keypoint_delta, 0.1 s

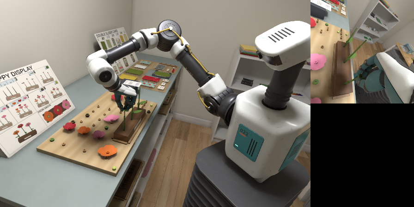R -85 433 711, 3 100 4, 72 -5 69, 7, tips 15 36 124, 23 58 125, 6 57 125, -10 42 60, -21 40 54. Base. Camera 618, 6 49 87, 99 -11 0

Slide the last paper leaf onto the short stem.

R501517500504499505495500496t500503499i500498500m500498499r500500500l500500500 B500500500
